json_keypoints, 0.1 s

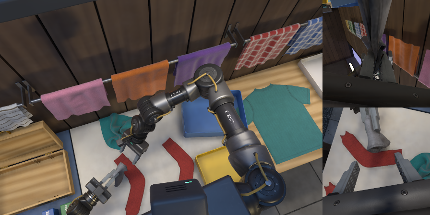R 389 48 245, -22 48 -85, 91 42 0, 68. L 353 132 192, 42 -91 0, 86 40 32, 10. Camera 111 17 1284, 38 -17 -91, -39 -92 0
{"right": {"points": [416.3, -9.6, 347.2, 349.5, 29.2, 245.3, 429.4, 66.3, 245.2]}, "left": {"points": [302.0, 240.8, 192.2, 365.9, 138.2, 197.3, 340.0, 126.1, 187.6]}}

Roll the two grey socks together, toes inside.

{"right": {"points": [416.1, -9.2, 346.8, 347.1, 28.4, 244.8, 431.5, 67.7, 244.7]}, "left": {"points": [302.2, 241.2, 192.1, 363.9, 137.6, 196.4, 342.1, 127.4, 188.4]}}
